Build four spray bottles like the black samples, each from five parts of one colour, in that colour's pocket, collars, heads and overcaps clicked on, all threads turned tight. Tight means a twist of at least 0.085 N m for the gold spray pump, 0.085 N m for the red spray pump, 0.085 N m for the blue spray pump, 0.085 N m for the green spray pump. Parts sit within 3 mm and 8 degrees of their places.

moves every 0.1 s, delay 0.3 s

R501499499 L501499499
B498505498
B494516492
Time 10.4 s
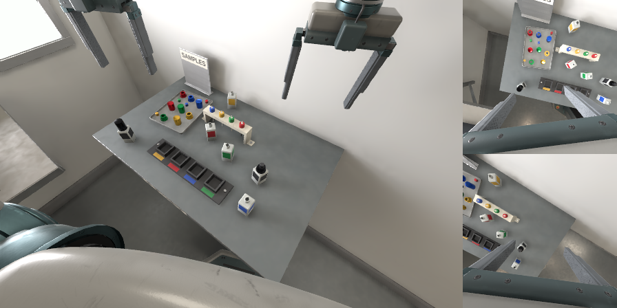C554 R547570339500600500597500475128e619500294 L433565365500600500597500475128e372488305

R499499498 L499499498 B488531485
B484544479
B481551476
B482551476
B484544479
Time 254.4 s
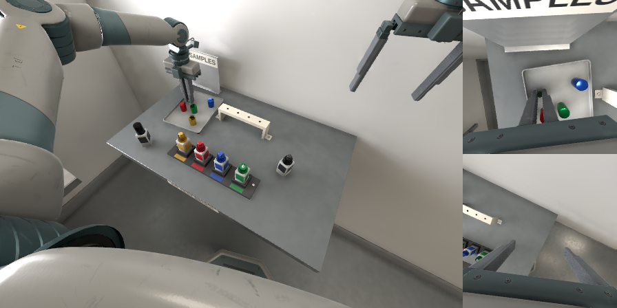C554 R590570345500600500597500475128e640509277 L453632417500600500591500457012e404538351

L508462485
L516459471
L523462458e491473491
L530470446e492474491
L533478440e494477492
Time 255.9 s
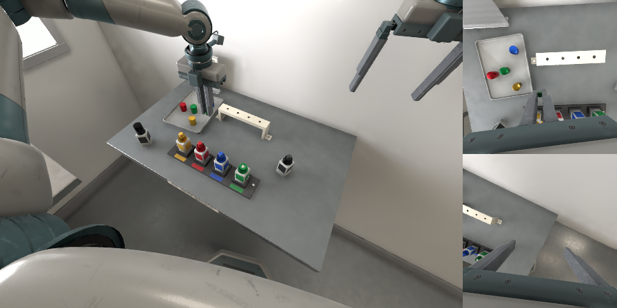C554 R590570346500600500597500475128e640510277 L479609370500600501591501458012e401517345

L535489435e540480504
L535490436e545479503
L534492438
L531495443
L525501453
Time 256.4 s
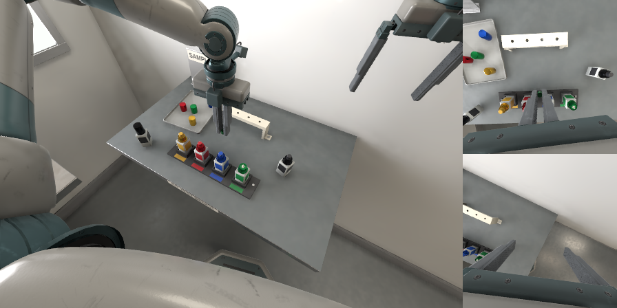C554 R590570346500600500597500475128e640510277 L494605344500600501591501458012e414509347

L518506466
L510509480
L504509490
hold
hold
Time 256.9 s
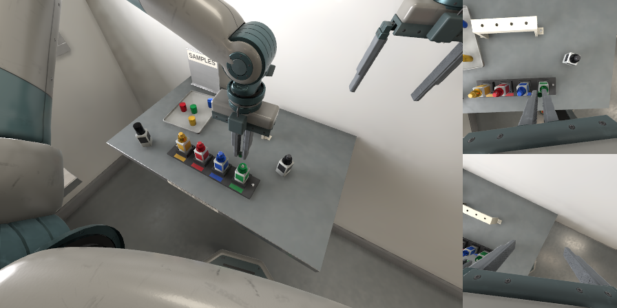C554 R590570346500600500597500475128e639510277 L505604323499600501590501457012e432503347

hold
hold
hold
hold
L499500500
L498500500
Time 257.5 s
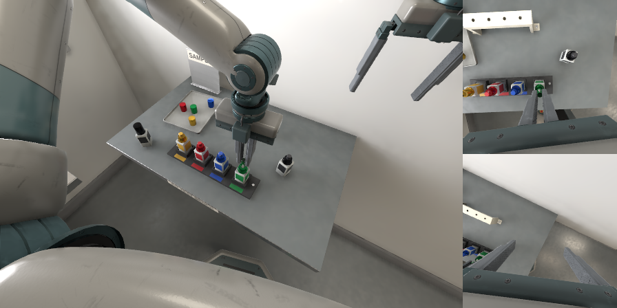C554 R590570346500600500597500475128e639510277 L507606320500600500591500457012e434504348

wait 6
L499502499
L498504499
L498507499
L498508499
L499508499
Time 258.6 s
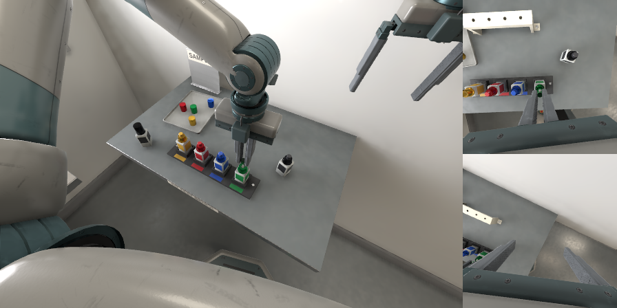C554 R590570346500600500597500475128e639510277 L507606321500600500591500457012e434504348

L499507499
L500506499
L499505499
L499506499
L499506499
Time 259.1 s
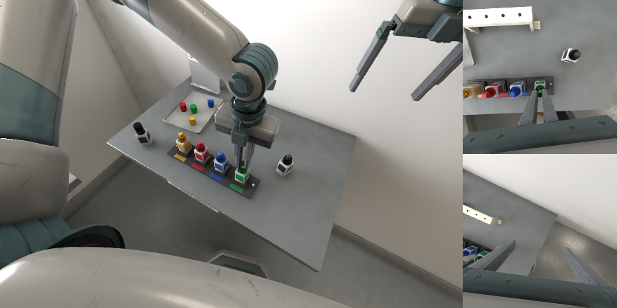C554 R590570346500600500597500475128e639510277 L506610321500600500591500457012e435507349

L499507499
L499506499e501503502
Le502503501
hold
L498503499
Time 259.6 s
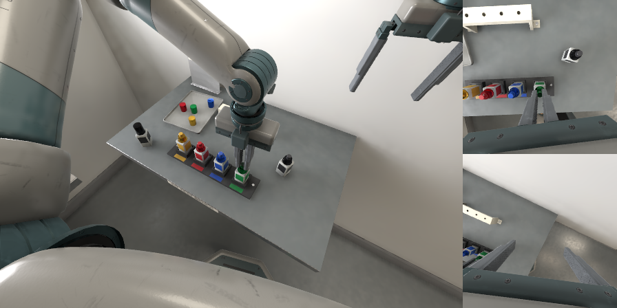C554 R590570346500600500597500475128e639510277 L506612321500600500591500457012e436508350

L498500499
L498496499
L499493499
L499493499
hold
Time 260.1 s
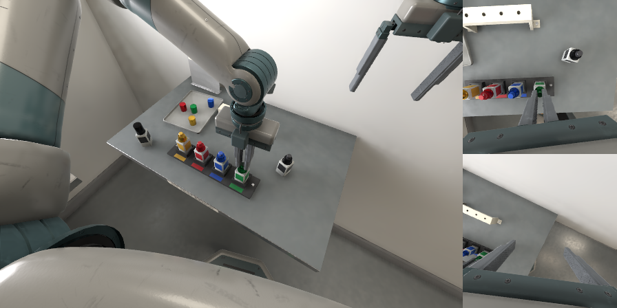C554 R590570346500600500597500475128e639510277 L506612321500600500591500458012e436507350

hold
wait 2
L499499499
hold
hold
L499502499
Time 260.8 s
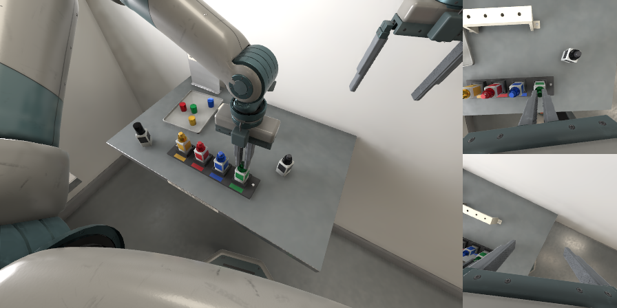C554 R590570346500600500597500475128e639509277 L506610321500600500591500457012e435506349

L499505499
hold
L499503499500500500512
hold
hold
hold
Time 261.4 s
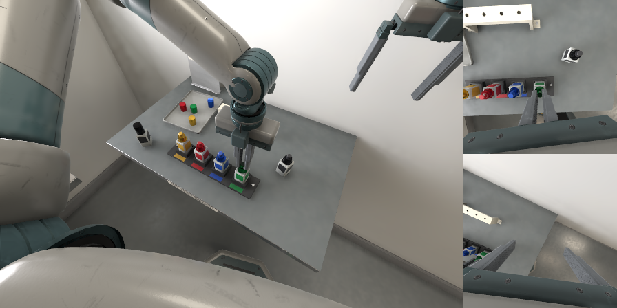C554 R590570346500600500597500475128e639509277 L506611321500600500591500458012e436507349

L499498499
L499494499
L498488500
L495481505
L489478512500500500515
L480481525
